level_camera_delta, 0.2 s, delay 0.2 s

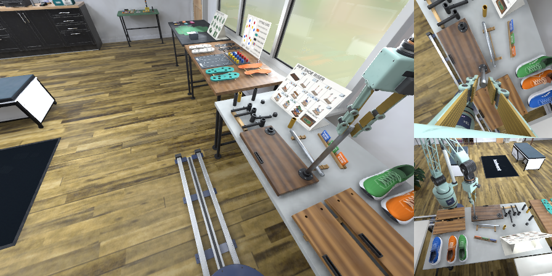R 498 375 384, 0 100 0, 96 0 -28, 31. Base. Head 37 48. Camera 731, 0 74 67, 100 0 0

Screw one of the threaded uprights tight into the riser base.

R499501500500448500500 B500500500 E500500
